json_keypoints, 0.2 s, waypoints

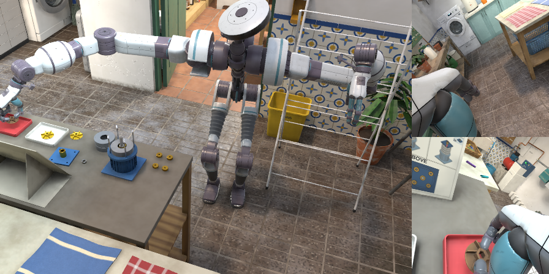R 550 -1028 52, 0 1 -100, 73 -68 -1, 10, tips 24 36 133, 27 76 135, 9 56 79. L 416 527 258, 0 0 -100, -100 0 0, 119, tips 21 14 152, 30 -130 154, 6 -130 154. Base. Camera 1956 128 1253, -77 -11 -63, -17 98 4
{"right": {"points": [550.2, -1029.1, 171.9, 538.8, -1018.2, 52.0, 560.7, -1038.6, 51.8], "thumb": [24.4, 35.7, 133.5], "index": [26.6, 76.0, 135.3], "middle": [8.7, 55.9, 78.6]}, "left": {"points": [415.8, 526.9, 378.3, 346.4, 526.9, 258.2, 485.4, 526.9, 258.4], "thumb": [21.4, 13.5, 151.9], "index": [29.9, -129.6, 153.6], "middle": [5.8, -130.1, 154.5]}, "base": [0.0, 0.0, 0.000]}

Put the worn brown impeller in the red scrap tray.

{"right": {"points": [546.2, -1046.0, 167.3, 539.1, -1039.2, 47.3, 553.6, -1053.0, 47.3], "thumb": [25.1, 39.7, 131.4], "index": [27.4, 71.2, 133.4], "middle": [8.6, 56.2, 79.3]}, "left": {"points": [415.7, 527.3, 378.3, 346.4, 527.3, 258.3, 485.4, 527.3, 258.4]}, "base": [0.2, 0.2, 0.000]}
